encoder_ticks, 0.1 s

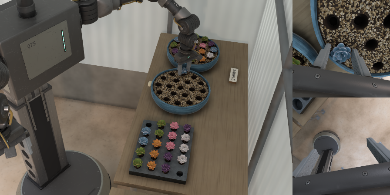R joints -28 142 36 98 -78 43 132, 481 -411 485, 0 0 -100, 0 -100 0, 110. L joints 90 82 -122 87 -58 2 78, 349 649 81, 0 0 -100, -29 -96 0, 46. Torso joints 821. Base. Camera 1128 -640 1289, -45 57 -69, 77 64 2
1725,3663,2455,3158,1166,2533,3545,110,3067,2981,665,3037,1390,2067,2940,46,821,0,0,2048

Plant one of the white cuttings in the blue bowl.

1726,3662,2455,3159,1166,2533,3545,110,3093,2992,683,3055,1346,2060,2943,46,821,0,0,2048
